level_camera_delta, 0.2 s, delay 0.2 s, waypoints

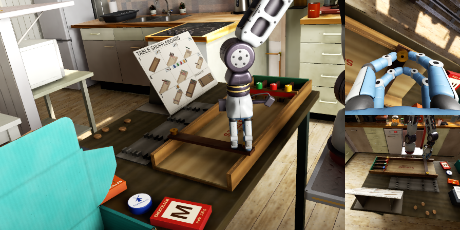R 136 458 824, 0 100 0, -11 1 -99, 19, tips 18 -18 146, 18 18 146, -18 6 142, -18 -6 142. Base. Camera 543, -5 39 92, 99 12 0

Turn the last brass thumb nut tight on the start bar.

R511500513500612500486t500514494i500481492m500493497r500508498 B500500500
